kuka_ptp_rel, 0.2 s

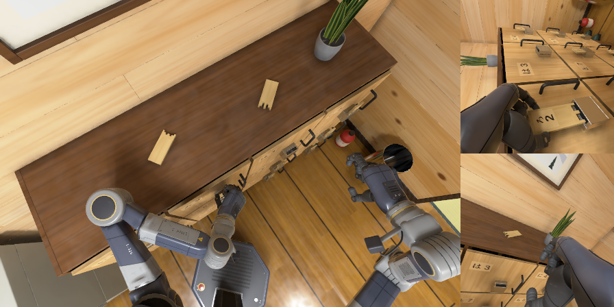R joints 37 86 -21 96 68 -102 20, 510 -181 1430, 30 26 -92, 86 34 38, 34, tips 16 13 110, 15 80 111, 6 44 74, -10 40 66, -22 39 60. L joints 35 100 -88 132 44 -93 39, 436 124 1198, 48 52 -71, -74 68 0, 25, tips 15 -19 124, 16 -74 125, 6 -45 63, -10 -43 56, -22 -42 51. Torso joints 715. Camera 326 88 2035, 28 5 -96, 21 -98 1

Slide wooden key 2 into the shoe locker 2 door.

R: GRIP(33.8)
L: PTP_REL {A1 0.05, A2 -0.24, A3 -0.46, A4 0.04, A5 -0.46, A6 0.14, A7 0.12}
L: GRIP(10.2)
